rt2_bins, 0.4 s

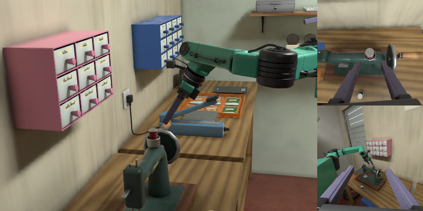R 323 -95 593, 7 100 -7, 97 -8 -21, 80. L 350 528 334, 34 41 -85, 76 -65 0, 52. Camera -723 1153 752, 84 -46 -29, -49 -87 -4

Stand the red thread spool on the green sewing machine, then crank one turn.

0 128 128 128 128 128 128 0 127 127 129 128 128 128 90
